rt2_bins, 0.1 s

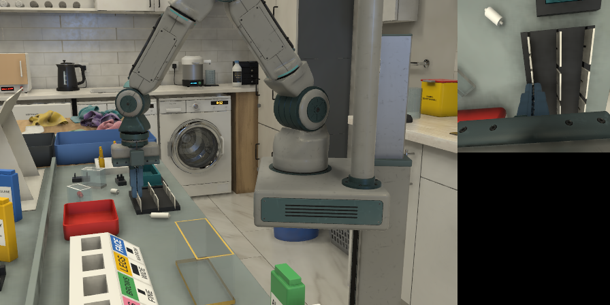R 464 145 32, 1 0 -100, -91 -41 -1, 2. Base. Camera 110 1258 381, 11 -97 -21, -99 -11 -1

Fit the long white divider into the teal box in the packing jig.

0 128 128 135 128 128 128 255 128 128 128
